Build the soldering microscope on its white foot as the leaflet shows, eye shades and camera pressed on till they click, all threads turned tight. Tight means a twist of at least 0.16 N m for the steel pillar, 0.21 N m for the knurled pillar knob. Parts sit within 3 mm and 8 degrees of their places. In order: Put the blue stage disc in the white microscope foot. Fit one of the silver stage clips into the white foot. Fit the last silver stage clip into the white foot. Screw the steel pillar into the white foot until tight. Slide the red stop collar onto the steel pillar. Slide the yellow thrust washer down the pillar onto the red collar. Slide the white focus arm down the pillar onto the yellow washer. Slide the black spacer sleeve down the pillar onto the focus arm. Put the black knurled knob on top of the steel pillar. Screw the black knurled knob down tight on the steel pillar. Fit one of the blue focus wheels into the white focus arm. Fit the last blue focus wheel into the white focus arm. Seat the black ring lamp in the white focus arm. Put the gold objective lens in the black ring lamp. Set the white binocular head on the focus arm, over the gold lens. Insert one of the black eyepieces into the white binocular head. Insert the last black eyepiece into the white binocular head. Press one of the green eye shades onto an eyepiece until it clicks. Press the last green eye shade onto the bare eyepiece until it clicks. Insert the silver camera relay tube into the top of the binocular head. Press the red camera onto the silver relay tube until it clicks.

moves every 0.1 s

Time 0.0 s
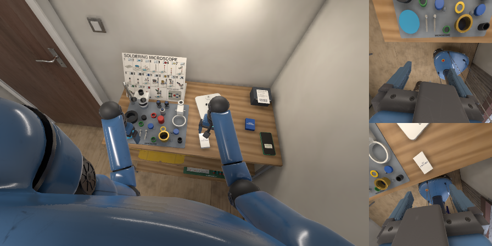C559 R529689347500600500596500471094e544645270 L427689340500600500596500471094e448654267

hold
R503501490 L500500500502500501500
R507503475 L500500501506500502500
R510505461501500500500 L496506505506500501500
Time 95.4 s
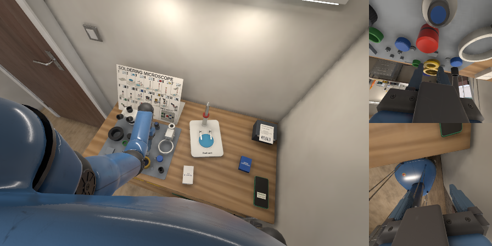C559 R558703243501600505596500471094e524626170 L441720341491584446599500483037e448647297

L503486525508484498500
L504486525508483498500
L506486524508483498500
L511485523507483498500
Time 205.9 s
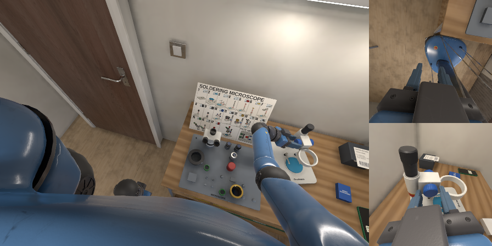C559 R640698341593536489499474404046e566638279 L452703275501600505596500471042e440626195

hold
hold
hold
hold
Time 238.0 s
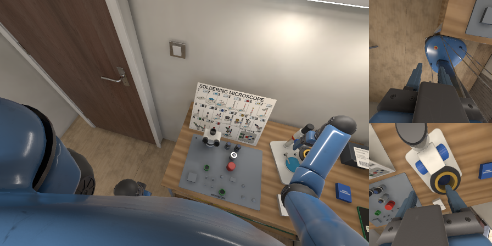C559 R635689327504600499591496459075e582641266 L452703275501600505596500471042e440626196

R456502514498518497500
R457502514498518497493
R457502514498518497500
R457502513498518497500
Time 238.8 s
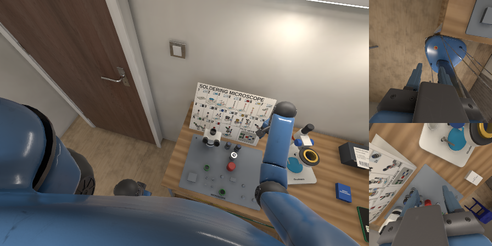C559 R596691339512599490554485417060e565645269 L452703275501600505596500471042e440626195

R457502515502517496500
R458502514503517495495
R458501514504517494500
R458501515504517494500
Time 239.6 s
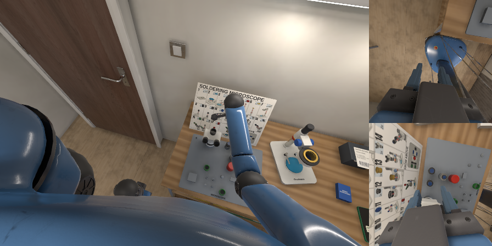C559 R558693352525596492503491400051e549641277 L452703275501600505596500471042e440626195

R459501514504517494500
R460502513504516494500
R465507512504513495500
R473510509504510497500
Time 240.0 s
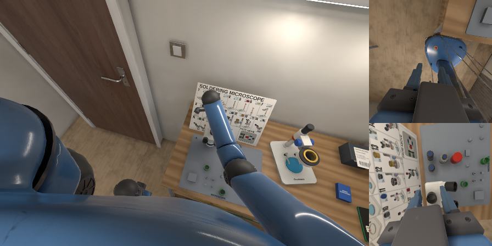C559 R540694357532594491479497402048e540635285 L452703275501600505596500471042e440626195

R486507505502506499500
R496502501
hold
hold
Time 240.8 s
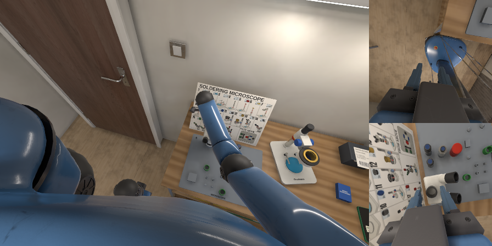C559 R536698358533594490473500404048e537632287 L452703275501600505596500471042e440626195

R499521500
R500517500
R500509500
R500503500
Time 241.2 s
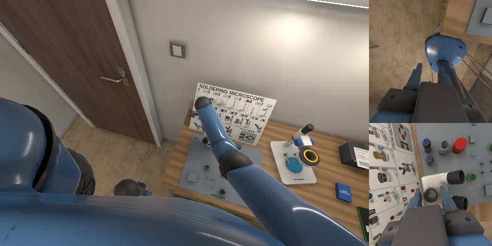C559 R536706358533594491473500404048e537631289 L452703275501600505596500471042e440626195

hold
R500500500500500500474
hold
hold
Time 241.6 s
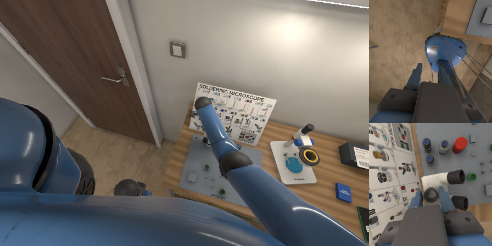C559 R536706359533594491473500404036e537631289 L452703275501600505596500471042e440626196

hold
R500499500
hold
hold
hold
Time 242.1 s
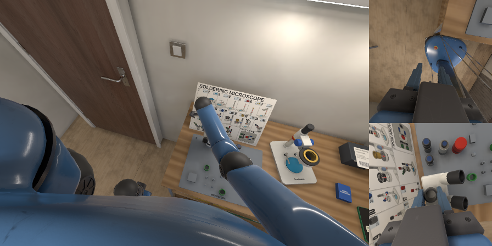C559 R536706358533594491473500404033e537631288 L452703275501600505596500471042e440626195

R500486500
R501472500
R508464499
R516462496500499499500
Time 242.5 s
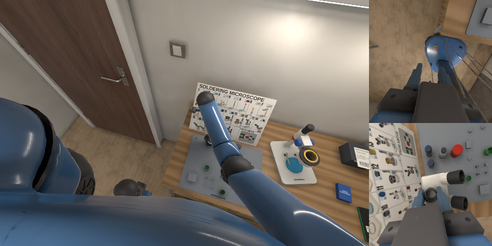C559 R539695357533594492474501404033e538634285 L452703275501600505596500471042e440626195

R529469491501498499500
R541477489502497499500
R547482487501496498500
R546482488501496499500
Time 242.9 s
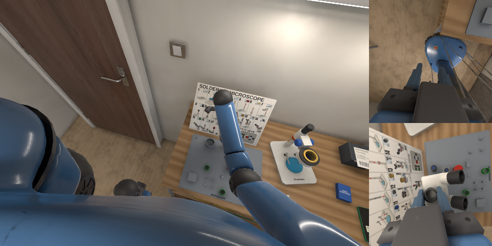C559 R557685353535594496479503402033e545640278 L452703275501600505596500471042e440626195

R545482488501497499500
R545481488501497498500
R544480488501497498500
R544481488502497499500
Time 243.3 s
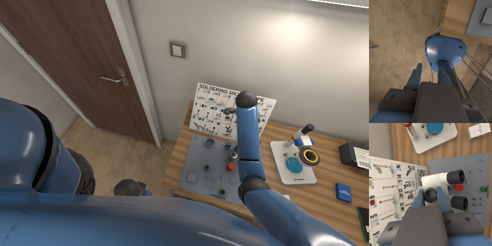C559 R577678348536593500484506401033e553644271 L452703275501600505596500471042e440626195

R545481488502497499500
R545482487501497498500
R545483487500496498500
R545484486500496499500
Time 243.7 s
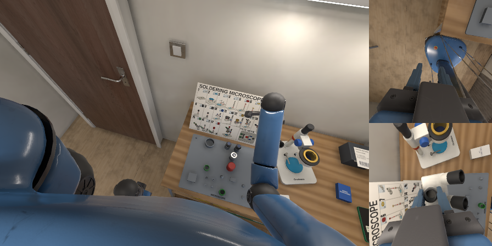C559 R598672343537593504490508401033e559646268 L451703275501600505596500471042e440626195

R545484486500497500500
R545484486499497500500
R544485485499496500500
R544487484498496500500
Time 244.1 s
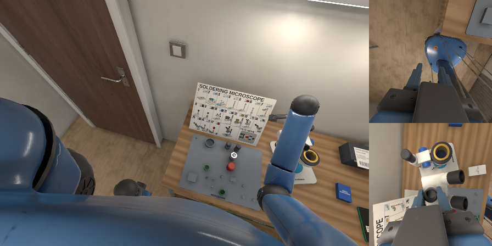C559 R618667336536593505496507400033e567645266 L452703275501600505596500471042e440626195

R545488483497497500500
R545488483497497500500
R544488483498496500500
R543489484498496500500
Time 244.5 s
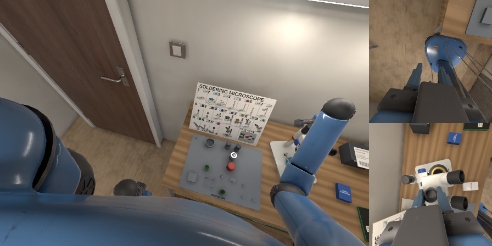C559 R639663329535594504502504400033e576643267 L451703275501600505596500471042e440626195

R536496486497497500500
R526503490498498500500
R513503495
R502498498499500500500
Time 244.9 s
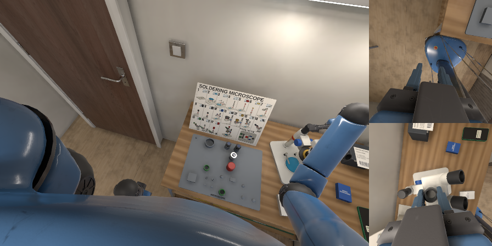C559 R649665326534594503504502400033e582641267 L451703275501600505596500471042e439626195

hold
hold
hold
hold
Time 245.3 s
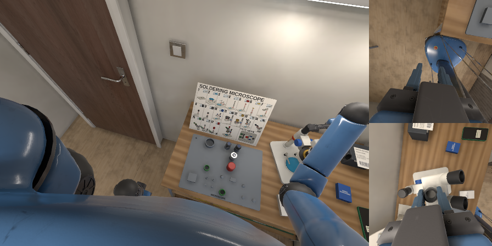C559 R649664326534594503504501400033e583641267 L452703275501600505596500471042e440626195

hold
R498496499499500499500
hold
hold
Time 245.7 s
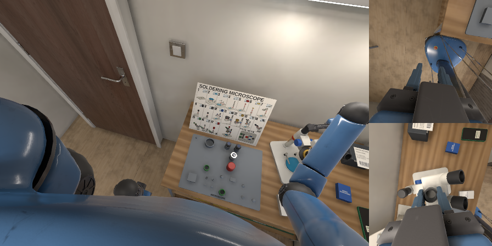C559 R649664326535594502504501400033e582641267 L451703275501600505596500471042e440626195

hold
R499497500
R500499500499500500500
R500500501
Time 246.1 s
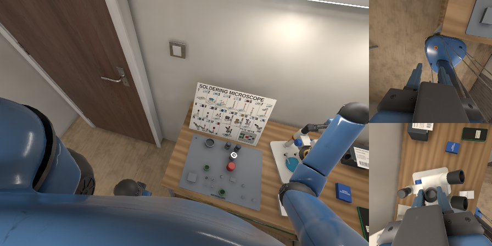C559 R649665326534594502504500400033e582641267 L451703275501600505596500471042e440626195

R500501500
R499501500
R498502499
R498502499
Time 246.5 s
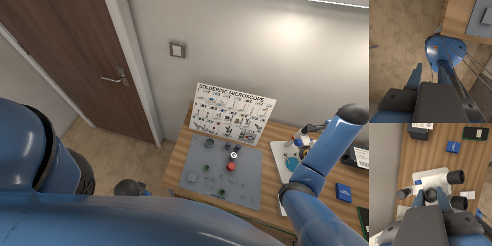C559 R649668326534594502504500400033e582641267 L451703275501600505596500471042e440626195

R498502499
R499501499
R499501499
R499501499
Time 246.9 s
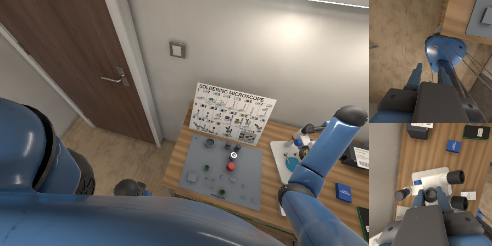C559 R649670326534594502504501400033e582641266 L451703275501600505596500471042e440626195

R498502499
R498502499
R498502499
R499500499
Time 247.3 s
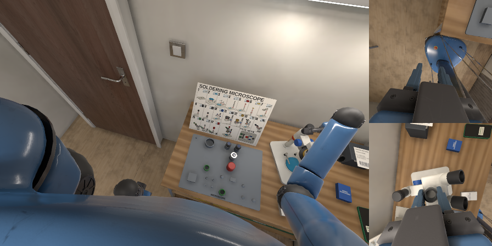C559 R649672326534594502504500400033e581642266 L451703275501600505596500471042e440626195

hold
hold
R499500500500500500510
R499500500500500500509
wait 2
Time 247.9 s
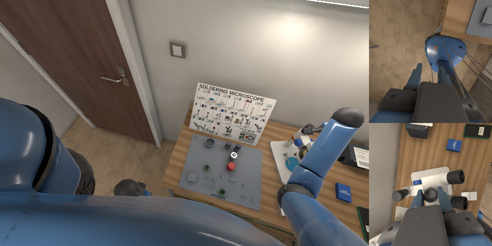C559 R650672327534594502504500400042e582642266 L452703275501600505596500471042e440626196

hold
hold
hold
R500500499
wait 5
R501501500
hold
hold
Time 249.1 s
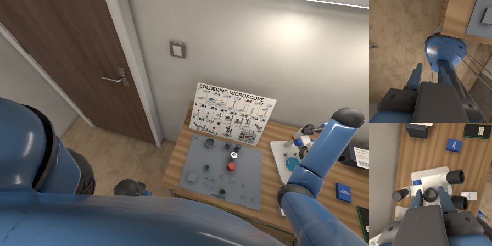C559 R650672326534594502504500400042e582642266 L452703275501600505596500471042e440626196

R493491500
R483482501
R474485503
R467495504500501500500
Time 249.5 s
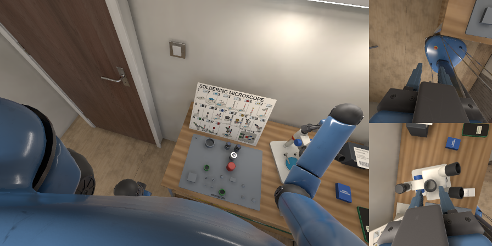C559 R642667327534594502504501400042e579643266 L451703275501600505596500471042e440626195

R463510508
R462523511
R463528511500501500500
R463528511
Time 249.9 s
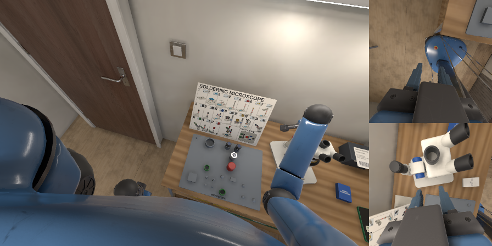C559 R626675331535594501503500400042e570646263 L452703275501600505596500471042e440626196

R463529511
R463529511500501501500
R463528511
R462528511
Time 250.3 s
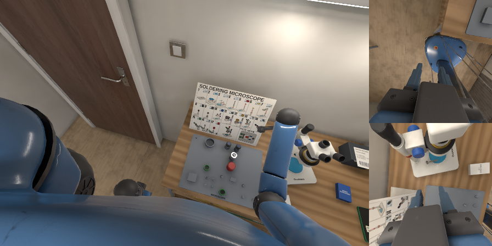C559 R609688336534594501501500400042e563648261 L452703275501600505596500471042e440626196

R462528511500500500500
R463528511500501500503
R463528511
R463527511
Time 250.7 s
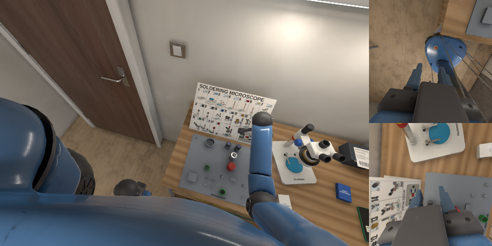C559 R592701341535594500500500400045e558649262 L452703275501600505596500471042e440626195

R462527511500501501500
R464528511
R471527509
R480524506
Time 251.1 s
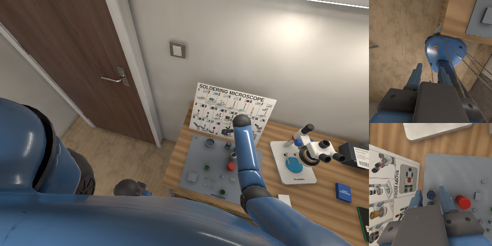C559 R577714345535594499499499400045e554647266 L452703275501600505596500471042e440626195

R490515502
R497505500
hold
R500499500
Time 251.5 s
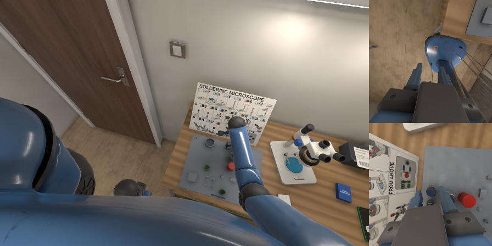C559 R574718346534594500499500400045e553646267 L452703275501600505596500471042e440626195

R500501500
R500510501
R499520501
R499522500
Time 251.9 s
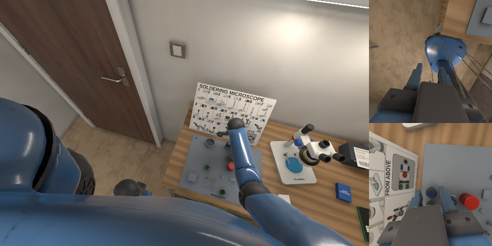C559 R574722346534594500499500400045e553646269 L452703275501600505596500471042e440626196

R500518500
R500510500
hold
hold
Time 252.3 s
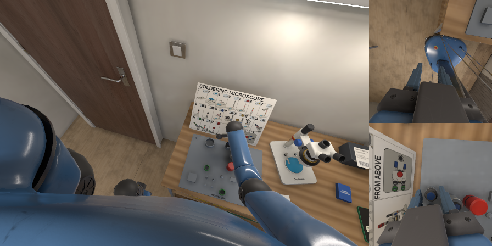C559 R574727346534594500499500400045e553645271 L452703275501600505596500471042e440626195

R500500499501500500475
hold
hold
R500499501
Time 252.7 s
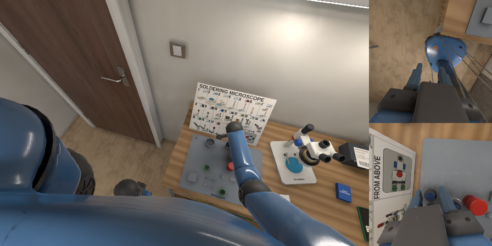C559 R574727346534594500499501400044e553645270 L452703275501600505596500471042e440626195

hold
hold
hold
hold
R500485500
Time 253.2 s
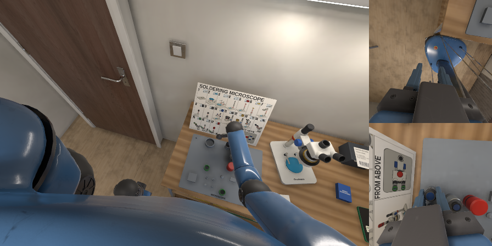C559 R574727346534594500499501400029e553645270 L452703275501600505596500471042e440626195

R501470499
R507464494502500500500
R515463487504499499500
R524465479506497499500
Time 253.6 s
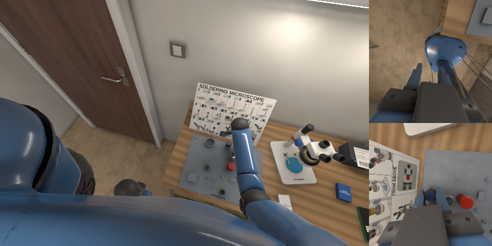C559 R577712343534594504500504400029e554649261 L452703275501600505596500471042e440626195

R531468474508497499500
R534469472509497498500
R534469473509497498500
R533469473509497498500
